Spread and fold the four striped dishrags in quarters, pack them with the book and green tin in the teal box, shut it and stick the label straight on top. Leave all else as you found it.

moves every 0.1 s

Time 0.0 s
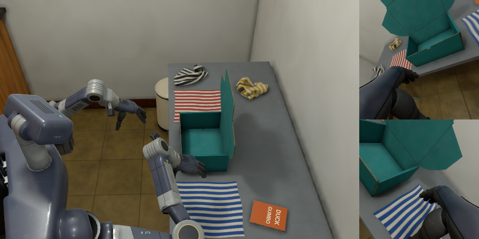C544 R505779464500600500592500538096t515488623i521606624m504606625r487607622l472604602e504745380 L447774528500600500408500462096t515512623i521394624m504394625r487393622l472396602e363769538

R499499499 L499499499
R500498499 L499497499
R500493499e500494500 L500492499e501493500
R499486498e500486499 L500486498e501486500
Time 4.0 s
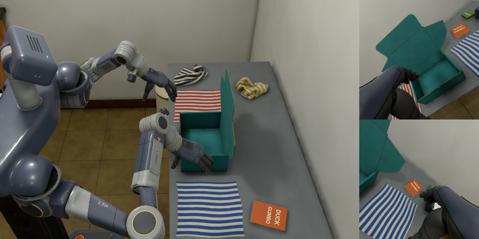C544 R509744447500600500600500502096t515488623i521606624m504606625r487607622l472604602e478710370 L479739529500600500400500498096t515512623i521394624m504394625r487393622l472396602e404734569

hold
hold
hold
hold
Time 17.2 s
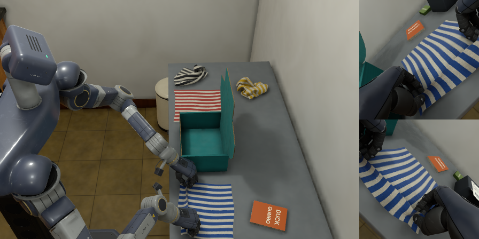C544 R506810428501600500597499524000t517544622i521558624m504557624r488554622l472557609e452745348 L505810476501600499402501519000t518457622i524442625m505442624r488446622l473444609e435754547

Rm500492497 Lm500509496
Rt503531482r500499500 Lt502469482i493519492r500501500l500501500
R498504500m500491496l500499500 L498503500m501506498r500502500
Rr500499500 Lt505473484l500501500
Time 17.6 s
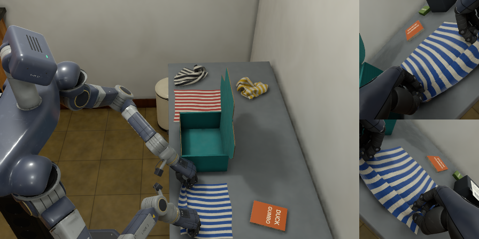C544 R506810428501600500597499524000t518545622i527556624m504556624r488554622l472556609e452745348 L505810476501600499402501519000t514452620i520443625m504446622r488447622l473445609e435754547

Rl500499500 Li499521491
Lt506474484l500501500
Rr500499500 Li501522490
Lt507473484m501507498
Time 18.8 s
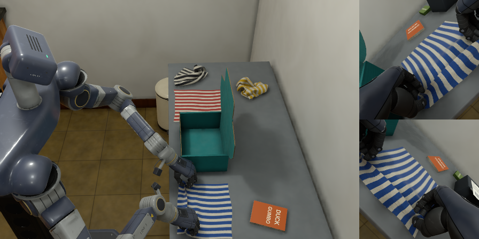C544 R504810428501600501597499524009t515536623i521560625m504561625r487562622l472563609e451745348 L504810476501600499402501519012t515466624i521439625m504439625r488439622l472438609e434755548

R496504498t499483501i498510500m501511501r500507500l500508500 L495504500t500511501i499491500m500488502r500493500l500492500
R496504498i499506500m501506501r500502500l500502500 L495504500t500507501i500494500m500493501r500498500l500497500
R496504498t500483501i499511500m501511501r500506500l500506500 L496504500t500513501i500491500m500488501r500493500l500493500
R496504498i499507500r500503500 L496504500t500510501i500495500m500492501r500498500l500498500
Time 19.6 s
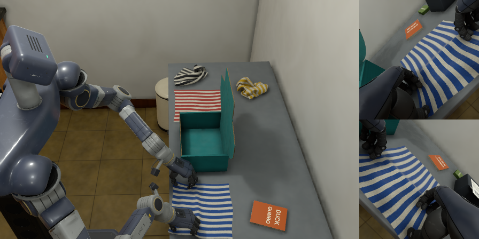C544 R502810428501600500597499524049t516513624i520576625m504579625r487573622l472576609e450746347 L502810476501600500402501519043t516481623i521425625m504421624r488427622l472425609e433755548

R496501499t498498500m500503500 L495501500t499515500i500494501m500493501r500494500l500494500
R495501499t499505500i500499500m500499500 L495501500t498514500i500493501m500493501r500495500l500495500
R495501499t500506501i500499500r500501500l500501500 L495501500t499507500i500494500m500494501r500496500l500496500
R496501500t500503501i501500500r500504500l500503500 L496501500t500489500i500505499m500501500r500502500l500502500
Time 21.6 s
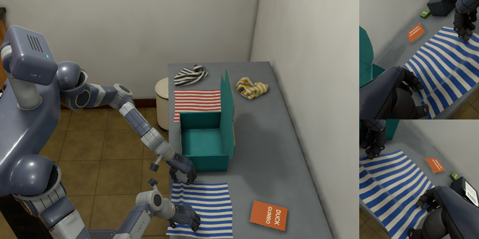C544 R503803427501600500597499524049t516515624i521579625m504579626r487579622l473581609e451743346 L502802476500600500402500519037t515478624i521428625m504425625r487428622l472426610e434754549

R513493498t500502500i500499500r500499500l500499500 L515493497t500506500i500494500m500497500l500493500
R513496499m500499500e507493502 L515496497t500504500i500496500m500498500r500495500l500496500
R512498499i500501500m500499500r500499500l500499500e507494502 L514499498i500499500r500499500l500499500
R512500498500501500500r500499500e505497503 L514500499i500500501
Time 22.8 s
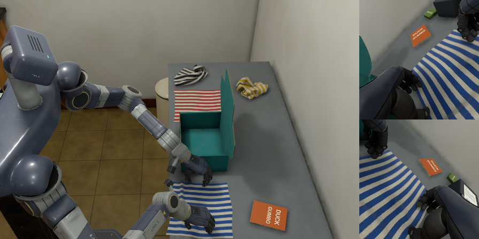C544 R515803426500600500598500522044t515517624i521576625m504577625r487577622l473579609e456740349 L516803474500600500401500517044t515483624i521424625m504424625r487423622l472421610e445751544

R499503500 L499504500e501499500
R499507500 L499508500e500500499
R499509500 L499510500500499499500e499503498
R499510501 L498511500e498505497
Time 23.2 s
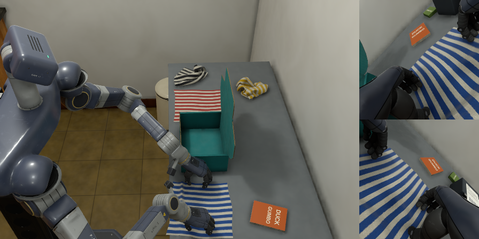C544 R515807426500600500598500522044t515517624i521576625m504577625r487577622l473579609e456742349 L516807474500600500401500516044t515483624i521424625m504424625r487423622l472421610e444752543

R498509501 L499510500
R499507500501501500500 L499507500
R499504500 L499504500
R499501500500500500500
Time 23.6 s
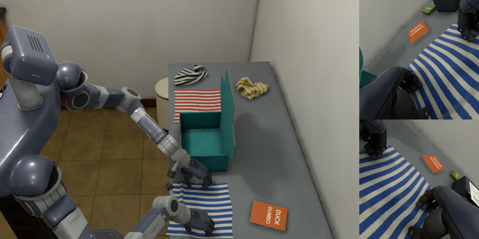C544 R515809426500600501598500521044t515517624i521576625m504577625r487577622l473579609e455744350 L516809474500600500401500516044t515483624i521424625m504424625r487423622l472421610e443753543

hold
hold
R499500500 L499500500
R499502500 L499502500
R499503500 L499503500
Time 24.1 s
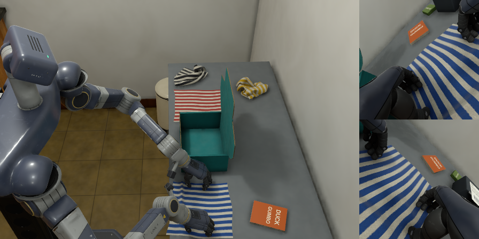C544 R515810426500600500598500521044t515517624i521576625m504577625r487577622l473579609e455744350 L516810474501600500401501516044t515483624i521424625m504424625r487423622l472421610e443753543

R499503500 L499504500
hold
hold
Rt500505500i500497500m500499500r500494500l500494500 L499503500t501494500i500503500m500501500r500506500l500506500
Rt501520496i500490498m500495499 Lt502479496i500511498m500505499
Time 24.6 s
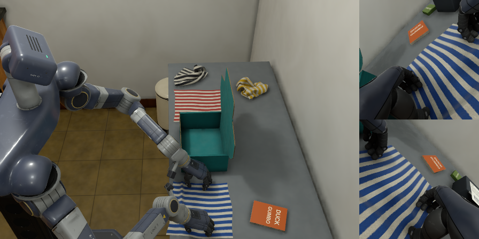C544 R515810426500600500598500521044t515518624i521576625m504576625r487576622l473578609e455744350 L516810474500600500401501516044t515482624i521424625m504424625r487424622l472423610e443753542

Rt503534490i500483496m500491498 Lt503465490i499518496m500509498
Rt503533489i500483496m500490498r500497500l500497500 Lt503467489i499518496m500510498r500504500l500504500
R499502499t502521492i500486497m500491499r500495500l500495500 Li500514497m500509499r500506500l500505500
Rt500505499i500493499m500494500r500493500l500493500 L498501500t500496499i500507499r500507500l500507500
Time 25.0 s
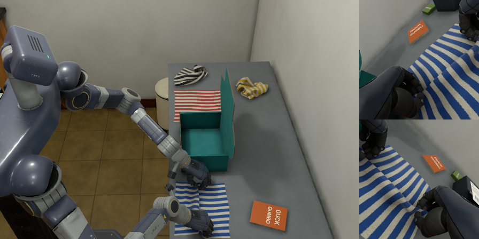C544 R515810426500600500598500521000t517548617i521561623m504566623r487569622l473571609e455744350 L517810474501600500401501516001t517453617i520439623m504435623r487431622l472429610e443754542

R498502500t499498502i500496500m500497501r500493500l500493500 L498502500t499502502i500504500m500503501r500507500l500507500
Rt499494504i500497500r500494500l500494500 L498503500t499506503i500503500r500506500l500506499
Rt499492504i500498501m500499501r500496500l500496500 Lt499508504i500501500m500501501
R498504500t499492504i500500501r500496500l500497500 Lt499509504i500500501m500500501r500503500l500503500
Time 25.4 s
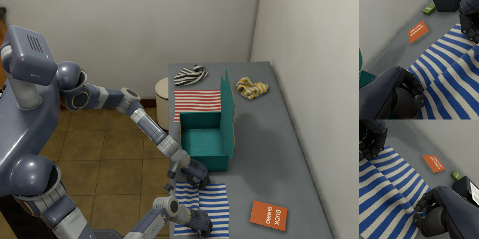C544 R515810426501600501598499521003t516543621i521559623m504562624r487562622l472563609e455744350 L517810474501600500401501516004t516458620i521440623m504438623r488439622l472437609e443754542

R498504499t499494502m500501501r500498500l500499500 Li500499501r500501500l500501500
Rt499492502i500504501m500503501r500502500l500502500 Lt499507502i500496501m500497501r500497500l500497500
R498504499t499489502i500507501m500504501r500507500l500506500 L498504500t499510502i501494501m500496501r500494500l500493500
Rt499489502m500504501r500507500l500507500 Lt499510502i501493502m500495502r500493500l500493500
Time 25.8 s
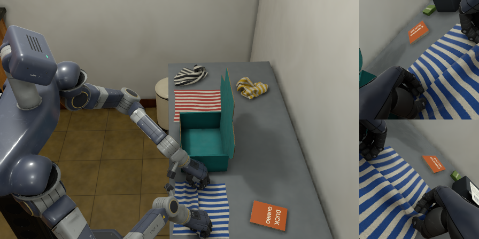C544 R515810426501600501598499521011t515536622i521561624m504563624r487563622l472565609e455744350 L516810474501600500401501516012t515464623i521439624m504437624r487437622l472435609e443754542

Rt500489502i500507501m500504501 Lt500511502
R499504500t500489502i500506501m500504501 L499504500t500510502i500494502m500496502
Rt500499501i500502501m500501501r500495500l500495500 L499504500t500499500i500499500m500499500r500506500l500506500
R499504499t501511498i500495500m500497500 Lt501490498i500503499m500501500
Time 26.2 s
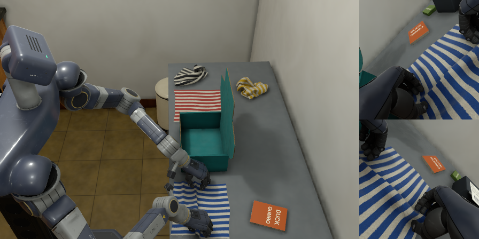C544 R515810426501600501598499521020t515531623i521566625m504566625r487566622l472568609e455744350 L516810474501600500401501516021t515471624i521435625m504435625r487434622l472432609e443754542

Rt503523492i500489497m500494498 L498503501t502483496i500507498m500504499
R499504499t504529488i499485495m500492497 Lt502480493i500510497m500505498
Rt503525487i499485494m500492497r500498500l500498500 Lt503476489i499513495m500507498r500501500
Rm500493498 L498502500t503478488i499514495m500507498r500502500l501502500
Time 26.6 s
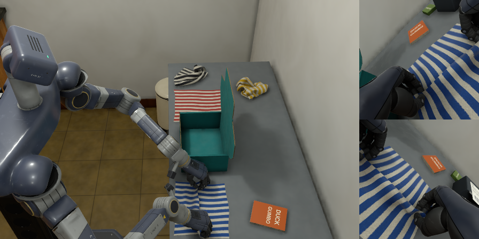C544 R515810426501600501598499521000t516546619i520560623m504561623r487561622l472564609e455744350 L516810474501600500401501516000t517455620i521441623m504439623r487439622l472437609e443754542

Rt503522488i500485495m500493498r500499500l500498500 L498503500t503478488i499515494m500507498
Rt503523487i500484494m500492497r500499500l500498500 Lt503477488i500517494m500507498r500502500l500502500
R499503499i500483494r500498500 Lt503477487m500507497l500502500
R499504500t503524486i499482493m501492497l500498500 Lt503476486i499519493m500508497r500502500l500502500
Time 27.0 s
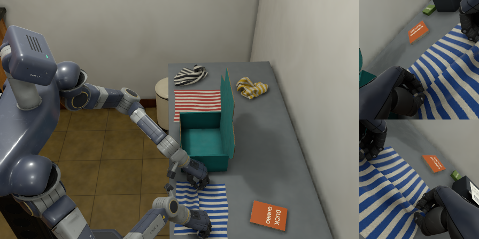C544 R515810426501600501598499521000t517547620i521561624m504559623r487559622l472561609e455744350 L516810474501600500401501516000t518454620i522440624m504441623r488442622l472440609e443754542

Rr500498500 Lm500508497r500502500l500502500
Ri499481493
Rl500499500 Lt503475485i501520492r500501500l500501500
Lm501507497r500501500l500501500
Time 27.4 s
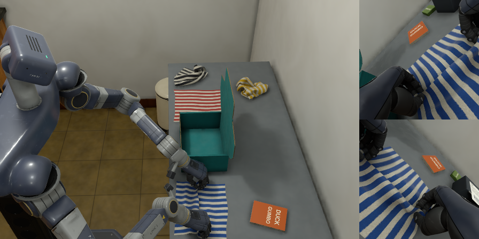C544 R515810426501600501598499521000t518547620i522561624m505558623r487557622l472559609e455744350 L516810474501600500401501517000t517454620i520440624m503442623r487443622l472442609e443754542

R499504500t502525486m500493497r500499500
Lm501507497
Rl501499500 Lr500501500
Ri497480492m500493497r500499500
Rl500499500
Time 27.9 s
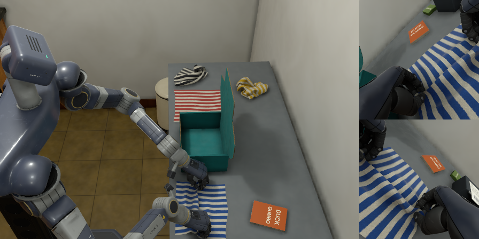C544 R515810426501600501598499521000t517548620i522561624m504557623r487556622l473558609e455744350 L516810474501600500401501516000t519453620i523440624m504443623r488445622l472442609e443754542

R499502500t503525485l500499500 L499502499l500501500
R500500498 L499500499m500507497
R500496498i501479492 L498496499t502474485
R499490498499501501500 L498490499501500501500i496520492
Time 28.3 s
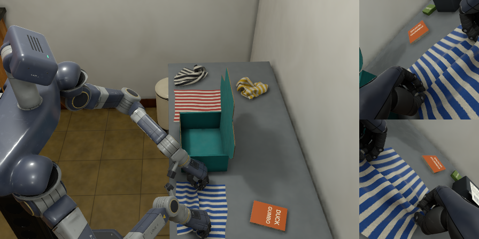C544 R515810426500600500598500521000t516548620i519561625m504556623r487555622l473557609e455744350 L516809474500600500401500516000t519453620i524440625m504444623r488445622l472443609e443754543

R498485499m501493498 L498486500i496521492m501507498
R498483500 L497483500500499501500r500501500l500501500
R499482500500501500500t503525485r500499500l500499500 L497482500i500523491
R498482499i499478491e505490498 L497482499t503474484i500523490m500507497
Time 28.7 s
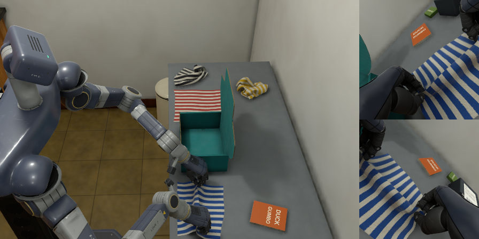C544 R515802426499600500598501520000t517548620i521561625m504555624r487555622l473557609e456741349 L516802474499600500401499515000t518453620i522439626m504445623r488446622l472444609e445751543

R497483500m500493497 L496483499i498523490r500501500l500501500
R496483499 L494482499500499500500t501475485r500502500e504492503
R494482499i502477491 L493482500t502479488i490517493l500501500e504492504
R493483498499501500500t504525485 L492483500m501506498
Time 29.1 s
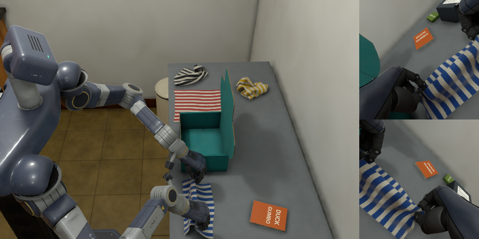C544 R513795426499600500598501520000t517549620i519562625m503555624r487554622l472556609e457737347 L514795473499600500401499515000t517445617i529444625m503446623r488447622l472445609e446749545

R492484498 L491484501i490518492m501507497l500501500
R491484498500501500500m501495497r500499500l500499500 L490484501500499500500i492520491r500501500l500501500
R490485498t500524485i495476490 L489485500t505482488i496522490
R490486498500501500500l500499500 L489486500
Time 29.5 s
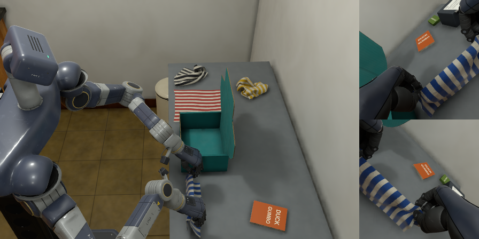C544 R510788426499600500598501518000t519551619i523562626m504552623r487554622l472556609e457736346 L509788473499600500401499514000t512443617i520440626m501444624r488448622l472446609e446747546

R490487498i497475490e501493497 L488487501501499500500i500524489
R489488497m500495498 L487488501
R488489497499501500500 L487489500500499500500
R488491497 L487491500m503510496
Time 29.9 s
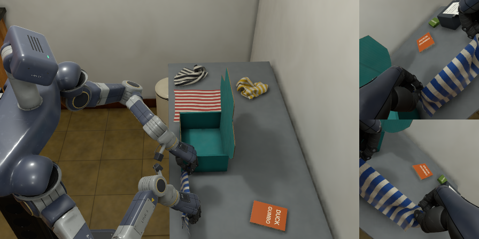C544 R505782425500600500598500518000t519552619i517563626m504552623r487553622l472555609e457733344 L504782473500600500401500513000t514443617i522441626m502444624r488449622l472446609e446747547

R490493498500501500500 L489493501e500495503
R493495498 L492495501e501496502
R496497498 L495497501
hold
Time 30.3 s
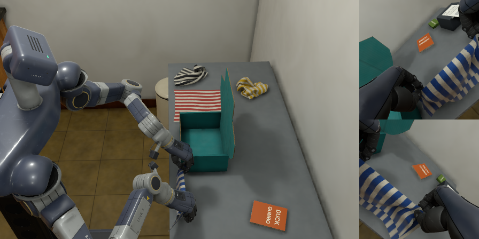C544 R502780425500600500599500517000t519552619i517563626m504552623r487553622l472555609e456733344 L501780472499600500401499513000t514443617i522441626m502444625r488449622l472446609e446746548

hold
hold
hold
hold
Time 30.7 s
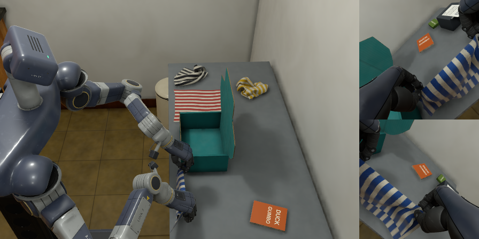C544 R502780425499600500599501517000t519552619i517563626m504552623r487553622l472555609e456733344 L501780472499600500401499512000t514443617i522441626m502444625r488449622l472446609e446746548

hold
hold
hold
hold
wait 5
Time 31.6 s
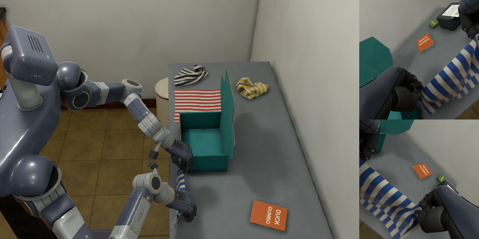C544 R502780425499600500599501517000t519552619i517563626m504552623r487553622l472555609e456733344 L501780472499600500401499512000t514443617i522441626m502444625r488449622l472446609e446746548

R501501499 L501501501
R502502499 L502501501
R504503499 L504501501
R506504499500501500500 L506502501
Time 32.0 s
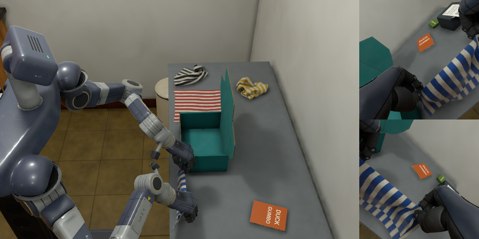C544 R503781425499600500599501517000t519552619i517563626m504552623r487553622l472555609e456733344 L502780472499600500401499512000t514443617i522441626m502444625r488449622l472446609e446746547

R508505500 L507502501
R509505500 L508502501
R510505500 L509503501
R510506500 L509503501500499500500
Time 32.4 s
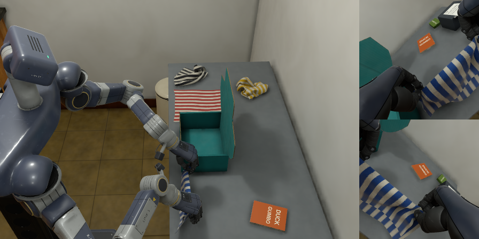C544 R507783425499600500599501516000t519552619i517563626m504552623r487553622l472555609e457734345 L506782472499600500401499512000t514443617i522441626m502444625r488449622l472446609e447746546

R511507500 L510503501
R512507499e504497503 L510503501
R512506499e504497503 L511503501
R511506499 L511503502
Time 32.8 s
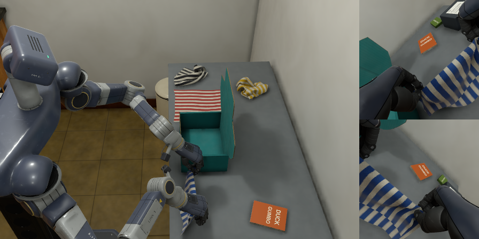C544 R513786425499600500599501516000t519552619i517563626m504552623r487553622l472555609e458733346 L511783472499600500401499512000t514443617i522441626m502444625r488449622l472446609e449745545

R510506500 L509503502
R507506499 L506504501
R501506499 L500504501
R496506498 L495504501
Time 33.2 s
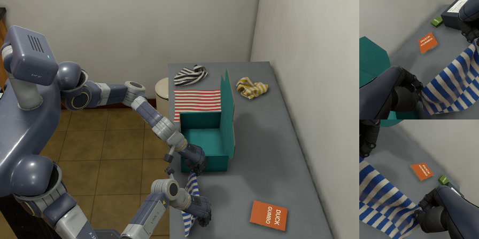C544 R515788426499600500599501517000t519552619i517563626m504552623r487553622l472555609e459735348 L512785473499600500401499512000t514443617i522441626m502444625r488449622l472446609e449746544

R492505498 L490503500e496501503
R489505498 L487504500
R488505499 L487504501
R489505499 L488503501
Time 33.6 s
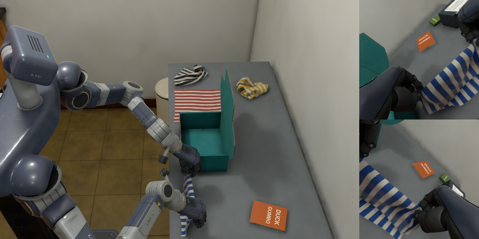C544 R510790426499600500599501516000t519552619i517563626m504552623r487553622l472555609e457737347 L507786472499600500401499512000t514443617i522441626m502444625r488449622l472446609e447747546

R490504498 L490503501
R491503498 L492503501
R493502499 L493502500
R495501499 L495501501
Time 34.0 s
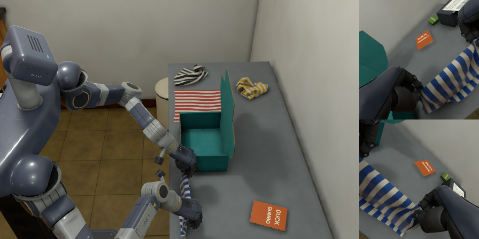C544 R507791425499600500599501516000t519552619i517563626m504552623r487553622l472555609e455738346 L504787472499600500401499512000t514443617i522441626m502444625r488449622l472446609e445749546

hold
hold
L499500501
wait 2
R500498499 L499497500
R499494499 L499494500
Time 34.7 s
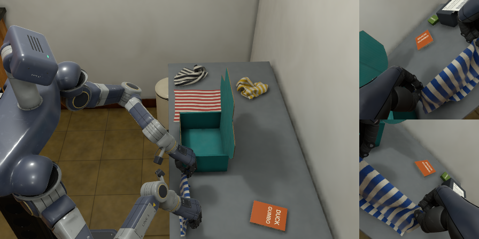C544 R507791425499600500599501516000t519552619i517563626m504552623r487553622l472555609e455738346 L504786472499600500401499512000t514443617i522441626m502444625r488449622l472446609e445749546

R499490499e504492499 L499491501
R498488499 L498488500
R496486499 L496486500
R495484499 L495484500e505492502
